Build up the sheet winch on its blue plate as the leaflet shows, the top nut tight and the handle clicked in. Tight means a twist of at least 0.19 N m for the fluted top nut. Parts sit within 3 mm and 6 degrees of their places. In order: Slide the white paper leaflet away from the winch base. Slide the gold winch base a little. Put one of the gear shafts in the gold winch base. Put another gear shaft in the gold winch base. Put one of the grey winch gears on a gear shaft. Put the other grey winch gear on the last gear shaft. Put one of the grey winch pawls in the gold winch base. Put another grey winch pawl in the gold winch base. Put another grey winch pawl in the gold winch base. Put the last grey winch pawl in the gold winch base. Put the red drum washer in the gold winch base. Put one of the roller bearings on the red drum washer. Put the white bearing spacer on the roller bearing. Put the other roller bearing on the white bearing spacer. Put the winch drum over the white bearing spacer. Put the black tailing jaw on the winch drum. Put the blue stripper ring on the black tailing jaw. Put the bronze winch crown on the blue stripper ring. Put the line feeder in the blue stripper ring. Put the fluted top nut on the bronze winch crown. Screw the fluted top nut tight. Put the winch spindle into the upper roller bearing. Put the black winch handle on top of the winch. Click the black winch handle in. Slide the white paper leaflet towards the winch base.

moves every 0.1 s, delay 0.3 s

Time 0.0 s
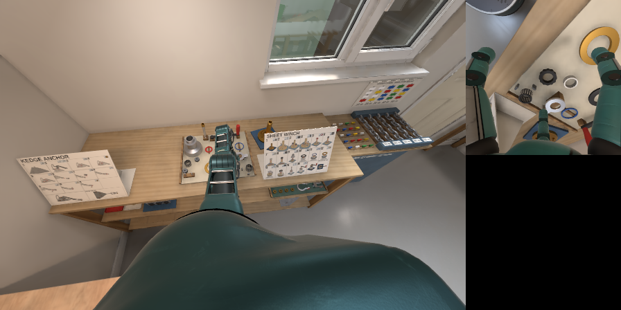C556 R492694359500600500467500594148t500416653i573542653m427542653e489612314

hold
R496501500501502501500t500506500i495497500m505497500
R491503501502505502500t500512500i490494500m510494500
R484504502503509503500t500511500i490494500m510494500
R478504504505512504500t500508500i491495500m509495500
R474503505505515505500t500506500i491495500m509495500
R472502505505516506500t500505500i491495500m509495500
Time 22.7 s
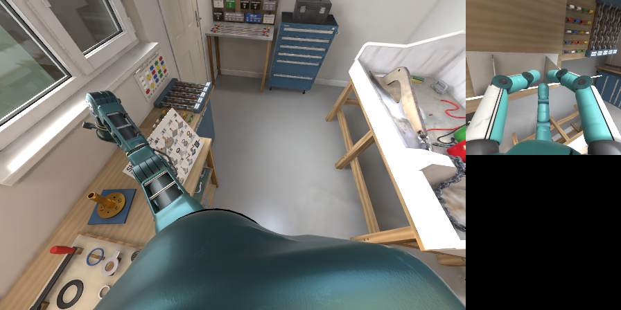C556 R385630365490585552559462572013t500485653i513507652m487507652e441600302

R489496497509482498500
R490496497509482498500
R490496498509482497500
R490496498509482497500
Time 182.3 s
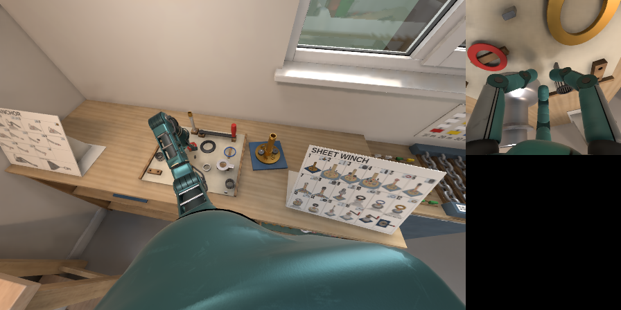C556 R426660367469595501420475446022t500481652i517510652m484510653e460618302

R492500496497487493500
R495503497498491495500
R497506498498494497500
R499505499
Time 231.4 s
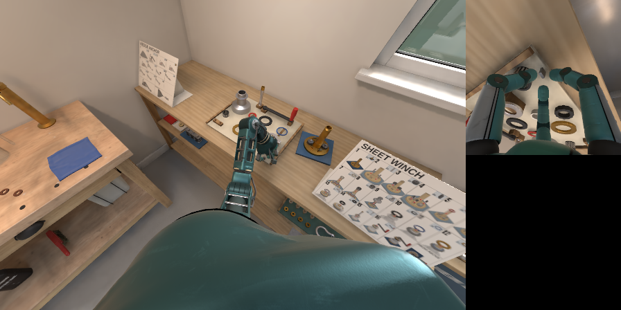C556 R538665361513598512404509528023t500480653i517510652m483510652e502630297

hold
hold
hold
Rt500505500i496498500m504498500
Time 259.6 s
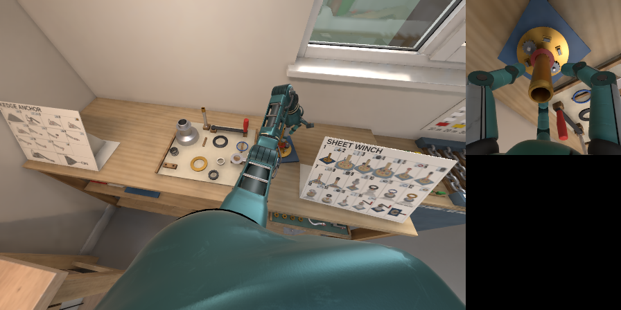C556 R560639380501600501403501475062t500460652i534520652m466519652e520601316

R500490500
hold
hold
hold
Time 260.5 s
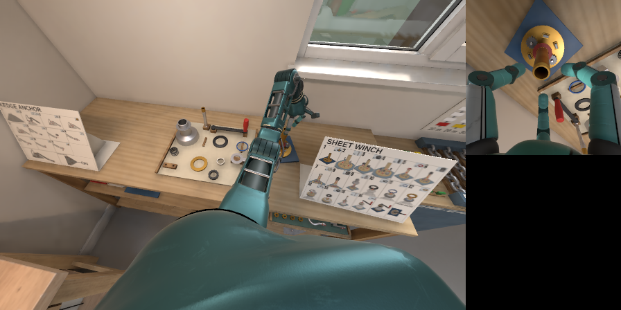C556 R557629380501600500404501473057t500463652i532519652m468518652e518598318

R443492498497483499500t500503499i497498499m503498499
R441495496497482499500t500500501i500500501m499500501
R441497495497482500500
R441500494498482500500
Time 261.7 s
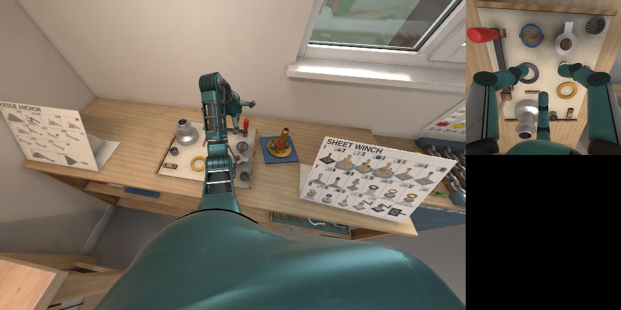C556 R490628375508600496444501417052t500466653i529517652m470517653e482614312

R445520492500485501500
R445521492500485502500
R446521493501485502500
R446523494501485502500
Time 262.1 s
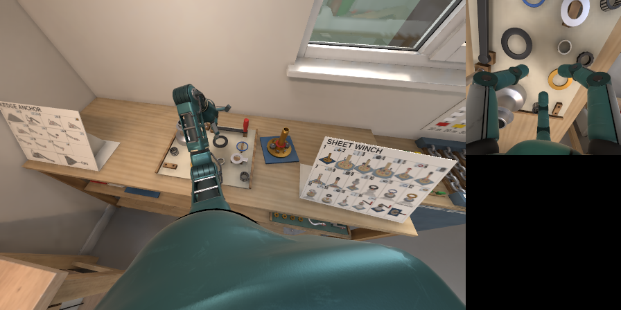C556 R467636372509600498465501407052t500466653i529517652m470517653e471618306

R446523496500485502500
R447524499500485503500
R449524502500485504500
R455524505499486505500
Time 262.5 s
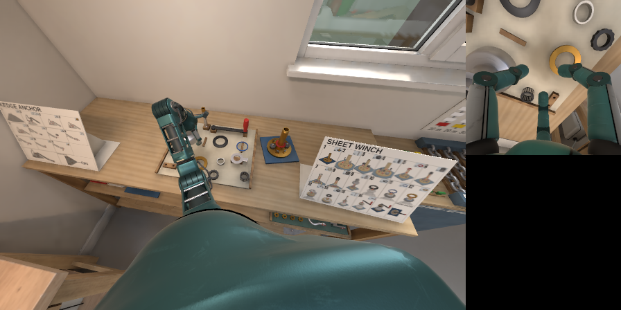C556 R445645370508600500485501401052t500466653i529517652m470517653e463620301

R463522506499489505500
R475520505500493504500
R486517504500496502500
R495511502
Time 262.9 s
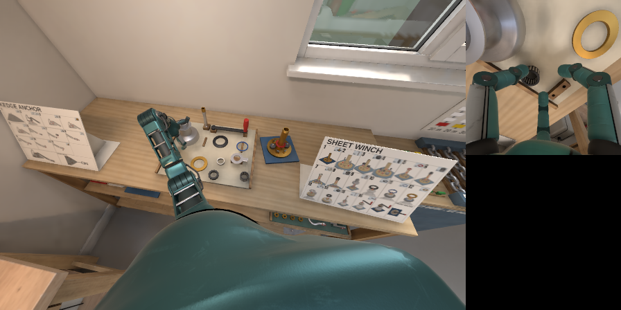C556 R425655371503600499506499400052t500466653i529517652m470517653e457617301

hold
R501500500501500501500
hold
hold
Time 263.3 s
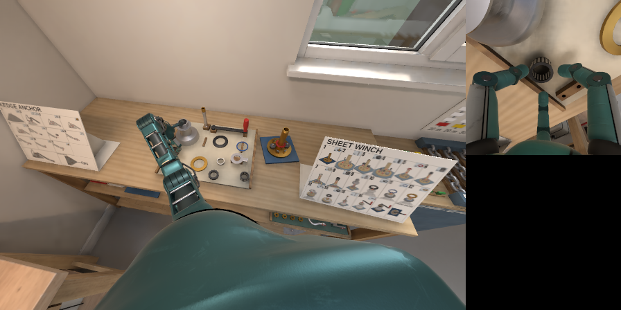C556 R419661372501600499511499401052t500466653i529517653m470517653e456616301

R500506502
R500513503500501500500
R500516502
R500514501
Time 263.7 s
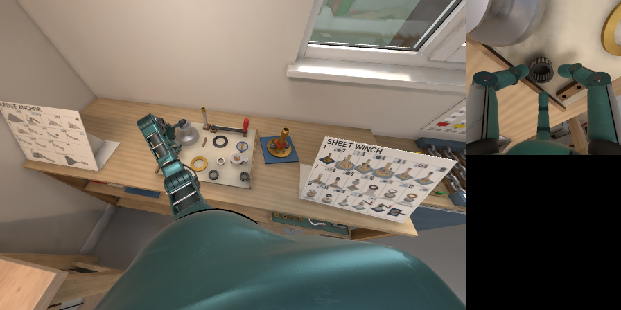C556 R419661372500600500511500401052t500466653i529517652m470517653e456616301

R500509500
hold
R500500500501500500500
hold
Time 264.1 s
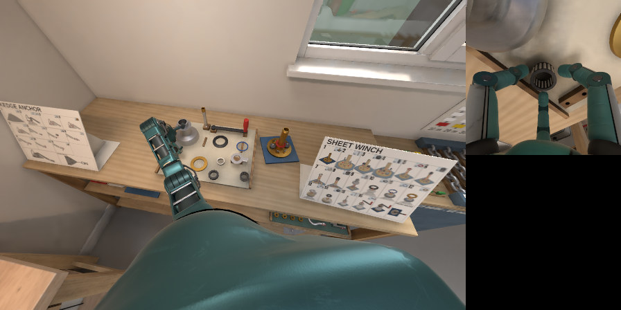C556 R419667373500600499510499401052t500466653i529517652m470517653e457617300

hold
Rt500503500i498499500m503498500
Rt500506500i496497500m505497500
Rm505497500
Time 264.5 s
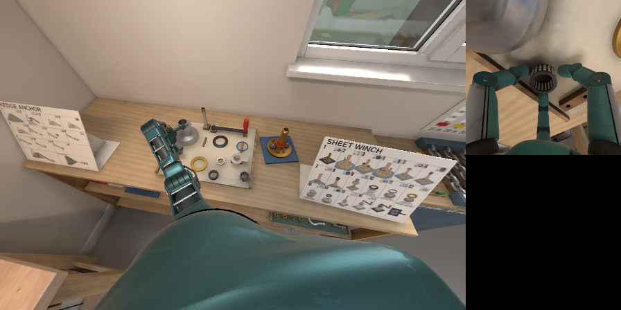C556 R419667373500600500510500401052t500466653i529517652m470517653e457617300

Rt500506500i496497500m505497500
Rt500505500i496497500m505497500
Rt500501500i496497500m501499500
Rt500503499i497498499m504498498
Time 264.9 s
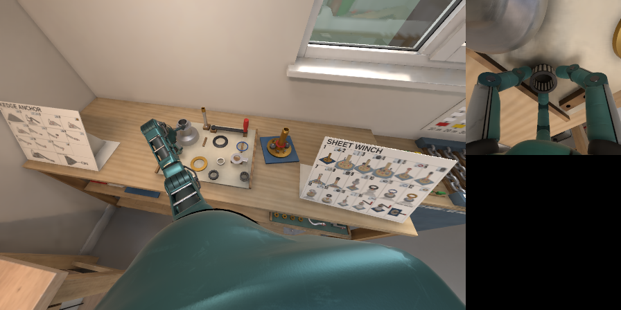C556 R419667373500600500510500401040t500472653i525515653m475514653e457617300

Rt500506497i493496497m508495496
Rt500508497i492495496m510494496
hold
Rm509495497
hold
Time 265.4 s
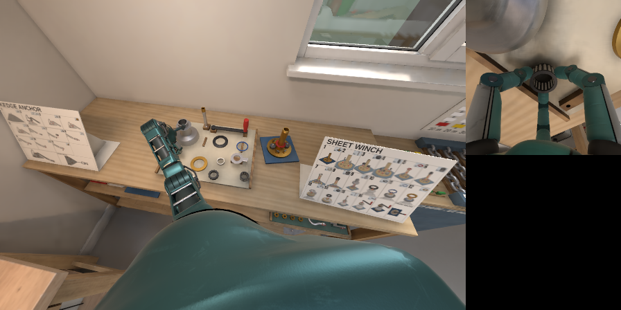C556 R419667373500600500510500401037t500473652i524514653m477513653e457617300

hold
R502490500
R505480499500502500500
R516472496501506499500
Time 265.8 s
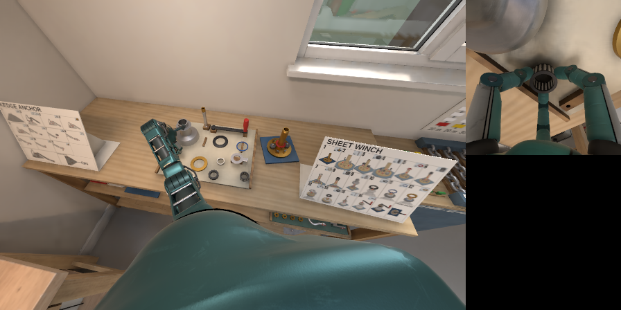C556 R419667373500600500510500401037t500473652i524514652m477513653e457617300

R529471493502510498500
R540471493502514499500
R546472493501516499500t500508497i491495496m510494495
R550474496500517499500t500509497i490494496m511493495
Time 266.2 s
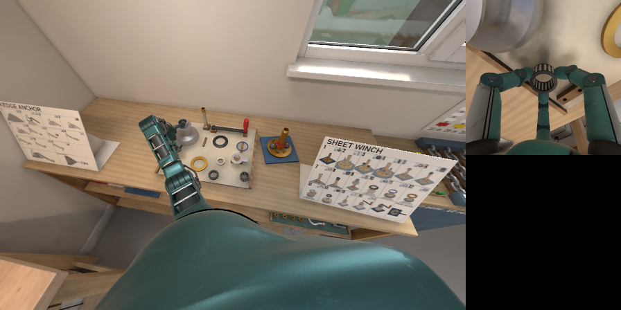C556 R424659372501600501505501400037t500473652i524514652m477513653e459619299

R552476499500517499500m512493495
R554478502500516499500
R554480504499516499500i489494496
R554481506498515500500
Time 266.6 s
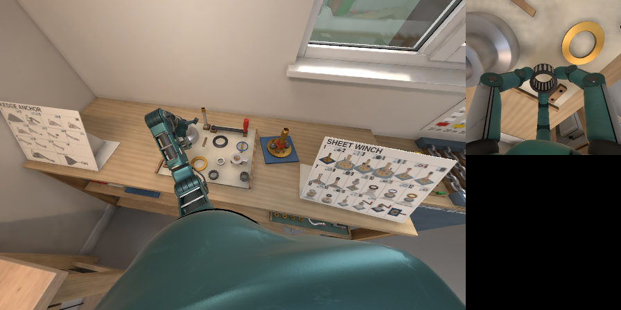C556 R442647370502600503483504402037t500474652i523514652m477513652e466623299

R554481507499515500500
R555482507499515500500
R554482506499515499500
R554484506498514500500
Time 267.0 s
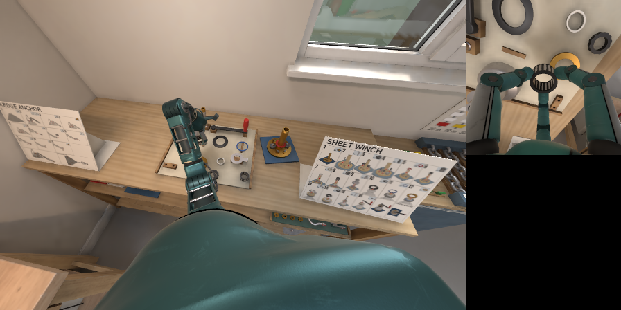C556 R464639371502600502462503408037t500474652i523514652m477513652e474621304

R554484506499514500500
R555486506499514500500
R555486506499515500500
R556487505499515500500
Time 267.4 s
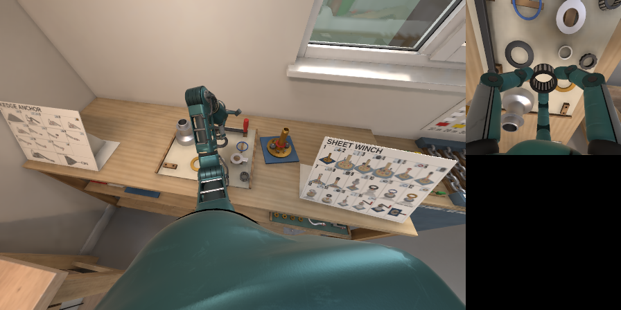C556 R487632374502600500443501418037t500474652i523514652m477513652e485617310

R555488506500515500500
R555490506500515500500
R556492506500516500500
R557494506500516500500
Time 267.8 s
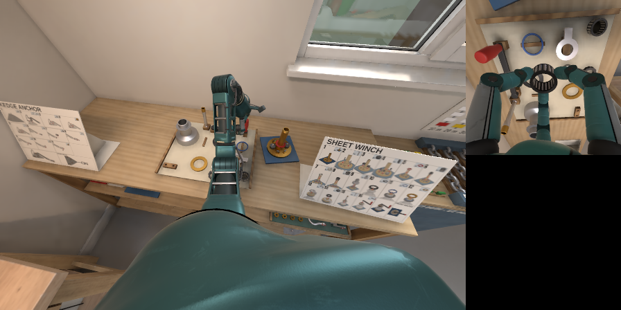C556 R510627376501600498427500432037t500474652i523514652m477513652e496611315

R556495506501516500500
R556497506501516500500
R555500505501515500500
R549502502501514499500
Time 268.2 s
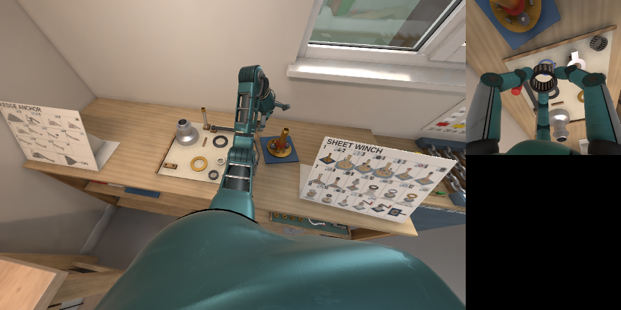C556 R533624378500600498414499450037t500474652i523514652m477513652e509604318

R541503500502512499500
R529506500501508499500
R519509499501505500500
R508506500
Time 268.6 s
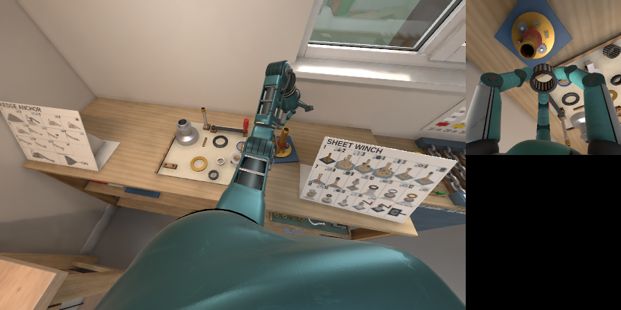C556 R554624380500600499405499469037t500474652i523514652m477513652e519596319

hold
R499500500500500499500
hold
hold
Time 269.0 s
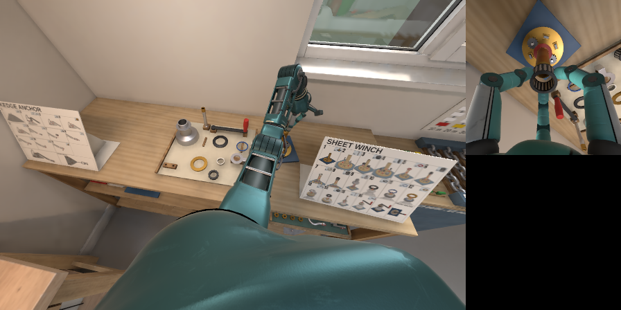C556 R561627379499600500403499475037t500474652i523514652m477513652e522595319

R500504500500500499500
R501508500
R500510500
R500510499m511492496
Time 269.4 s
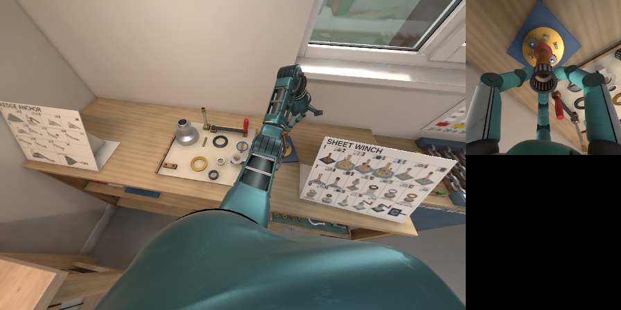C556 R561627379500600500403500475037t500474652i523514652m477513652e522595319

R499513499i490493496m511492496
R500516500i490493496m511492496
R500519500i490493495m511492495
R500520500
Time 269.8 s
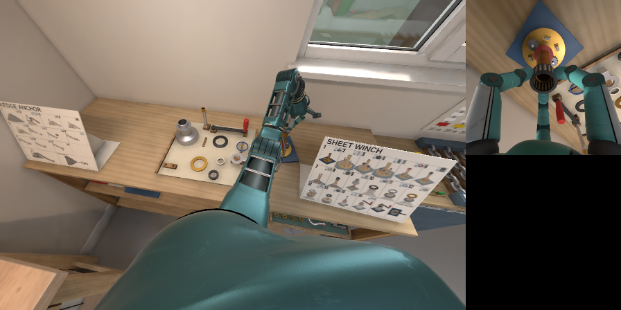C556 R561631379501600500403501475037t500474652i523514652m477513653e521598318

R500520500
R500521500i490493496m511492495
R500521500i490493496m511492495
R500520500i490493496m511492495
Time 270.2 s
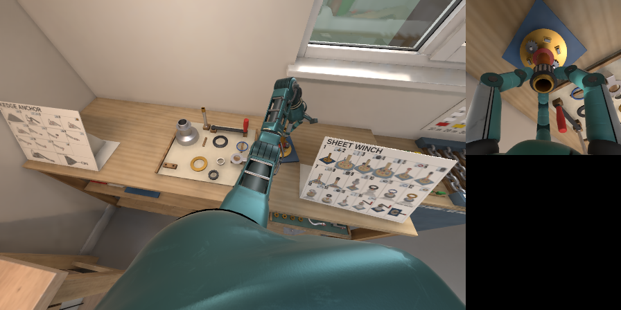C556 R561639379501600500403501475036t500474652i523513652m477513653e521601316

R500520500i490493496m511492495
R500521500i490493496m511492495
R500520500i490493496m511492495
R500516500i490493496m511492495
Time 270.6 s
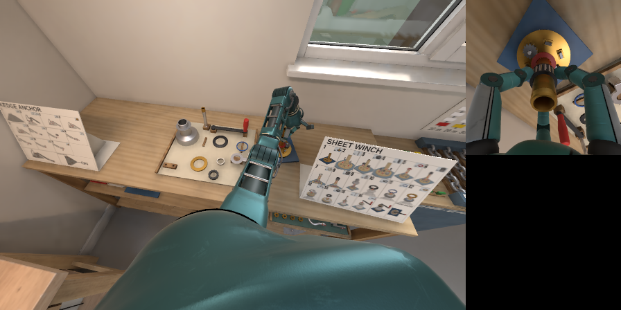C556 R561648379501600499403501475037t500474652i523514652m477513653e520604315

R500509500i490493496m511492495
Ri490493496m511492495
Ri490493496m511492495
R499500500i490493496m511492495
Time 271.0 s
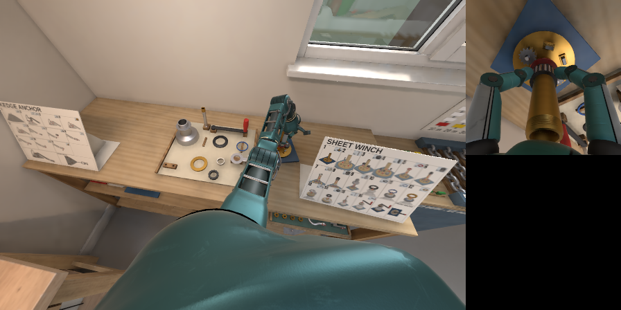C556 R561655379501600499403501475037t500474652i523514652m477513653e520605314

Ri490493496m511492495
Ri490493496m511492495
Rt500505498i495496498m505496498
Rt500499500i499500500m501500500
Ri501500500m499500500
Rt500499500i501501500m499501500
Rt500498500i502501500m498501500
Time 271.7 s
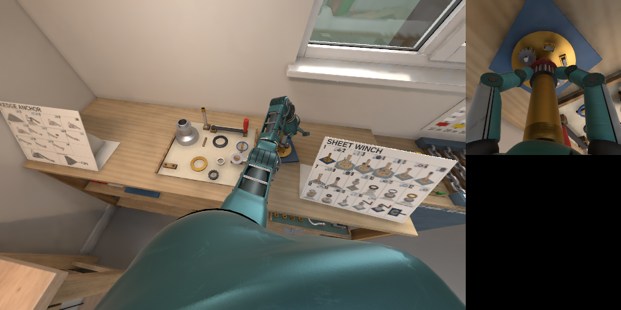C556 R561656379501600500403501475037t500473652i524514652m477513653e520605314

Rt500497500i502501500m498501500
Rt500495500i504502500m496503500
Ri503501500m496502499
Rt500498500
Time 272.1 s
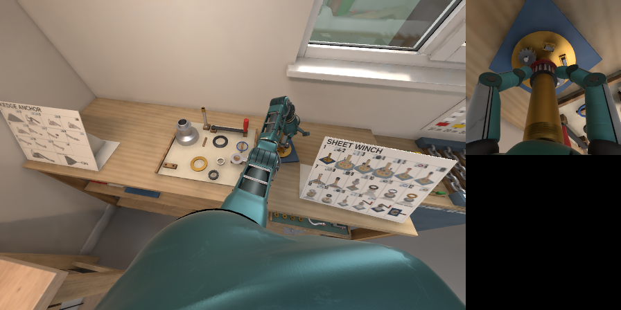C556 R561656379501600500403501475042t500471653i526515652m475515653e520605314

hold
hold
hold
hold
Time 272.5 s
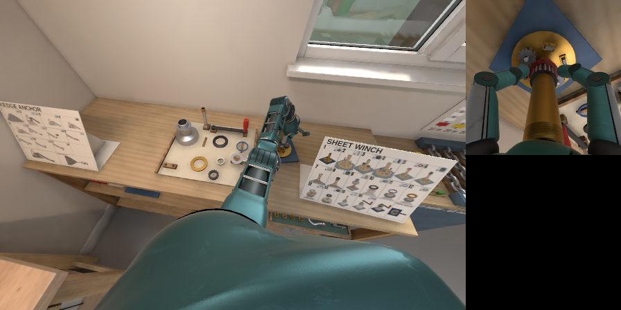C556 R561656379501600500403501475050t500467653i529517652m471517652e520605314

hold
R500494500
R500485500
R500473500
R500462500
R500456500
R500457500
R496464499500498500500
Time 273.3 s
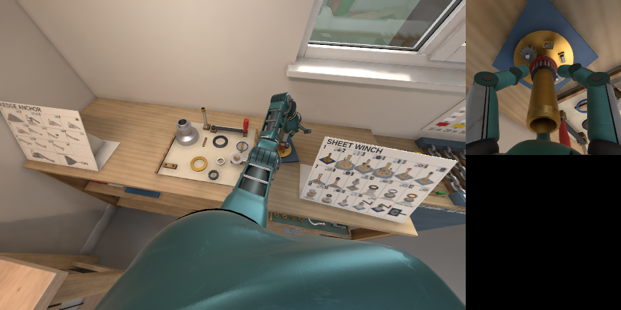C556 R561648379501600500403501475050t500467653i529517652m471517652e520603315

R489471499499495499500
R477478499499491499500
R464484499499487499500
R454493497499483500500
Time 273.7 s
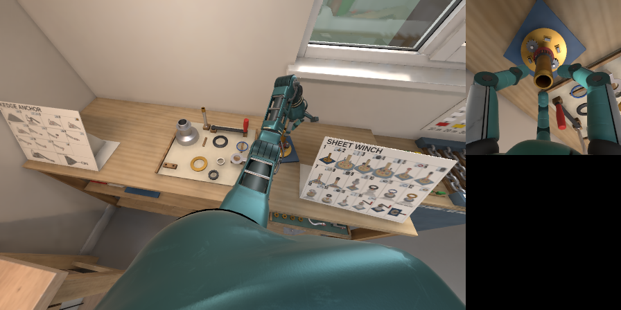C556 R560632379501600500404501473050t500467653i529517652m471517652e520599318

R448502494499482500500
R447510491500482501500
R448515489500483501500
R449518487499484501500
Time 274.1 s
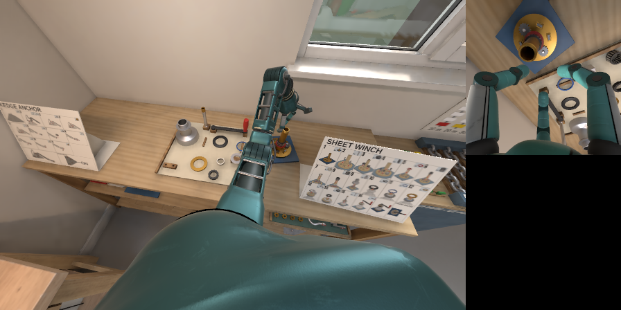C556 R545626379503600500411502455050t500467653i529517652m471517652e511606316

R450520485499484501500
R451523484499483501500
R453525483499483501500
R455527483500483501500
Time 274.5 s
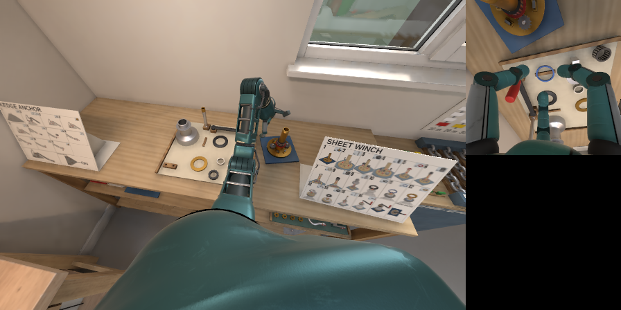C556 R523633374502600500424502435050t500467653i529517652m471517652e500618310

R456528483500484501500
R457530483499484501500
R458531483499484501500
R462531483500484501500
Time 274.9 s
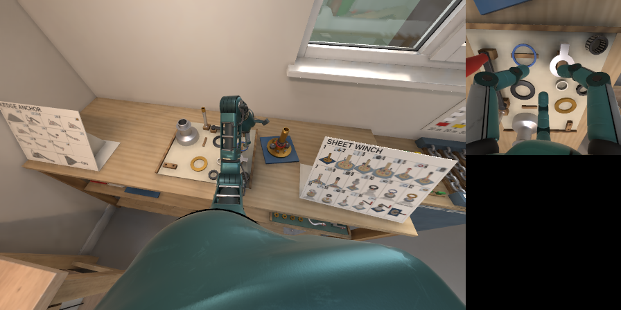C556 R504643367502600500442501418050t500467653i529517652m471517652e492628300

R468528485500487501500
R477524488500490501500
R486521492500494501500
R493515496
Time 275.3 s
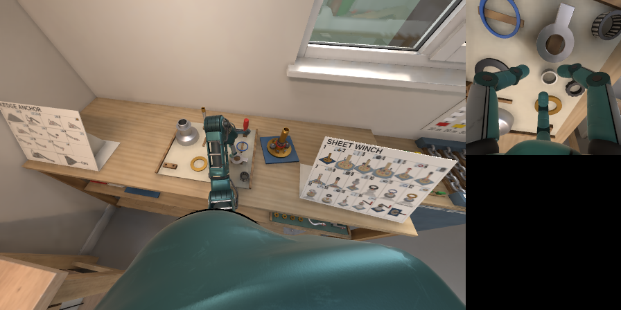C556 R488656360501600500462500407050t500467653i529517652m471517652e487636289

hold
hold
R500500500
hold
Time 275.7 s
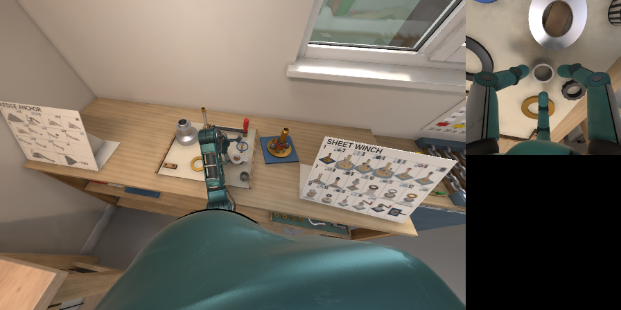C556 R482663357500600500469500405050t500467653i529517652m471517652e486638284

R500504500
R500509500500499500500
R500514500
R500515500
R500511500
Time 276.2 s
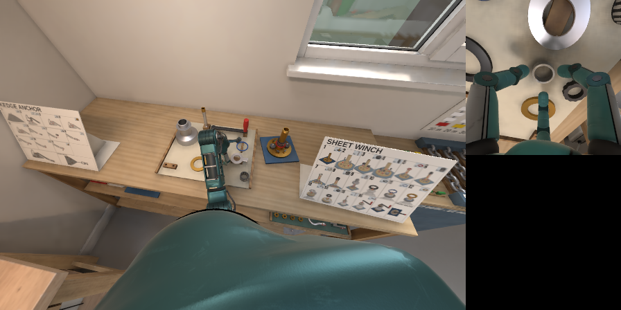C556 R482665357500600500469500405050t500467653i529517652m471517652e486639283

R500505500
R500501500
hold
hold
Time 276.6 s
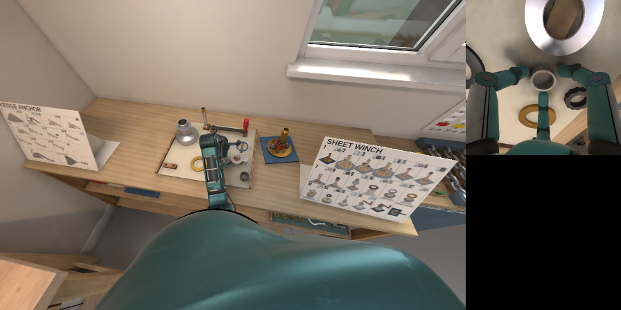C556 R482669357500600500470500405050t500467653i529517652m471517652e487640282

Rt500506500i496498500m504498500
hold
Rt500506500i496498500m504498500
Rt500506500i496498500m504498500
Rt500505500i496498500m504498500
Rt500501500i496498500m504498500
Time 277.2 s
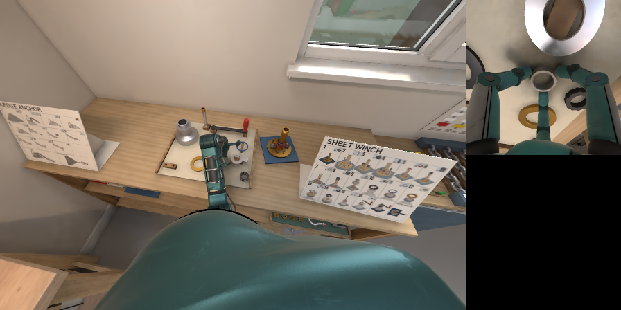C556 R482669357500600500470500405042t500472653i526515652m474515652e487640282

Rt500503498i496498498m504498498
Rt500507497i492496497m508496497
Rt500510496i489494495m511494495
hold
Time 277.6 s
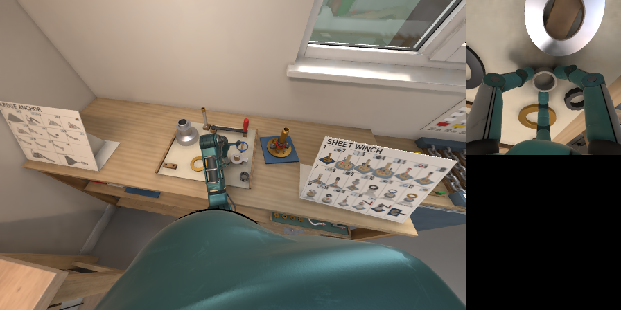C556 R482669357500600500470500405037t500475653i524514653m476514653e487640282

hold
hold
R501491501500501500500
R504480503500502500500
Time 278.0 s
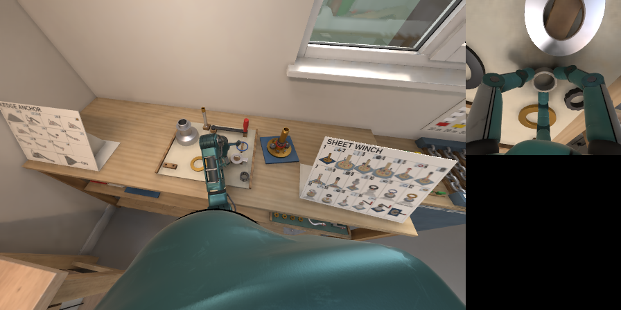C556 R482669357500600500470500405035t500476652i523513652m477514652e487640282

R512472508500506500500
R521469512499510500500
R529466515498513500500
R535465517498516501500
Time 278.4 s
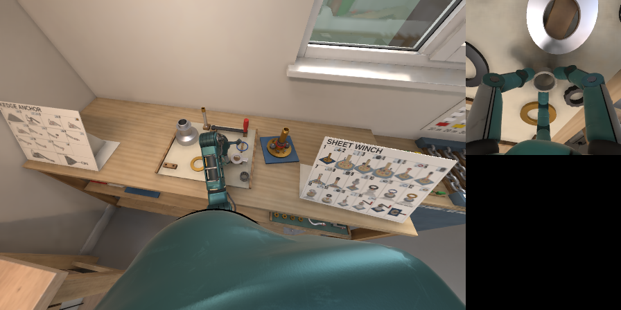C556 R483664358500600500468500405035t500476652i523513652m477514652e487638285

R539466518499517501500
R541468518499517500500
R542471517499517500500
R543473516500516500500
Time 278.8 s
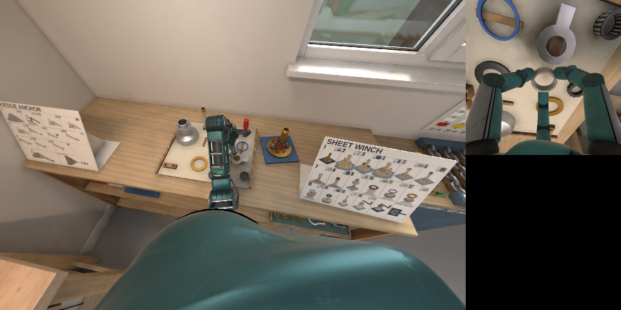C556 R496650364499600498449498414035t500476652i523513652m477514652e491630298

R545476515501516499500
R547478515501516499500
R548479513501516499500
R549480511501515499500
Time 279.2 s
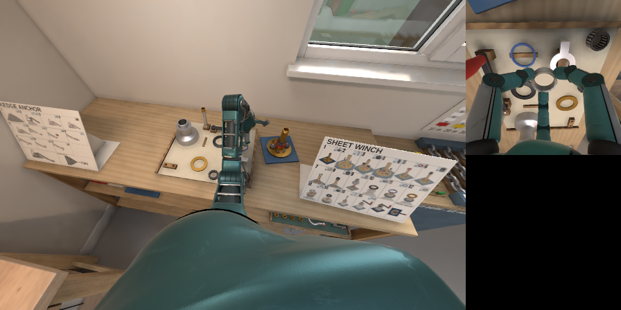C556 R513639371498600498431497428035t500476652i523513652m477514652e499620308

R550482509501515498500
R551483507501515498500
R551485506501515499500
R550489504501516499500
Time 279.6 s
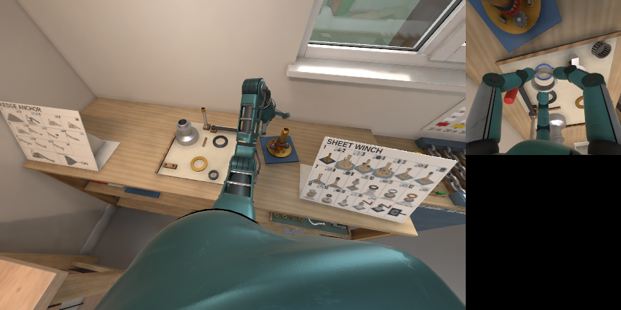C556 R533630376499600499416498445035t500476652i523513652m477514652e509609315

R542496503501514499500
R531502503500512499500
R519508503500509499500
R509511502
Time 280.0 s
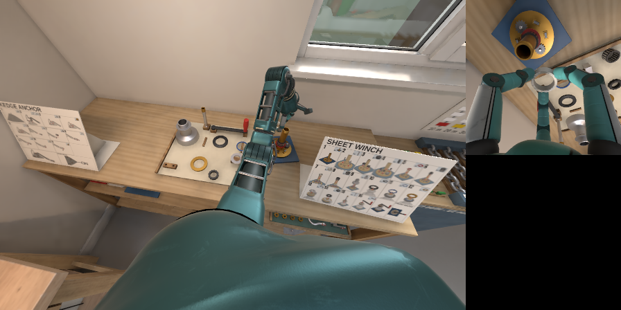C556 R554625378500600500406500465035t500476652i523513652m477514652e519599318

R503509500501502500500
R501504500
hold
hold
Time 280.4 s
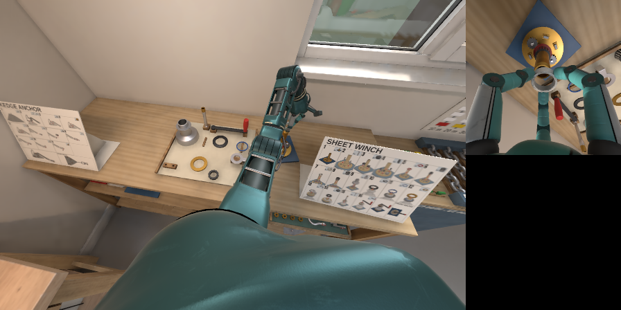C556 R561628379500600500403500475035t500476652i523513652m477514652e522597318

R500504500499500499500
R501508500498500499500
R501509500
R501509501499500500500
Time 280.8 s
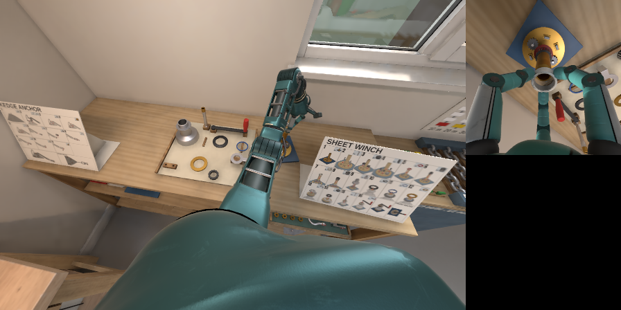C556 R561629379500600500403500476035t500476652i523513652m477514652e522597318

R500511500
R500514500
R500517500
R500518500
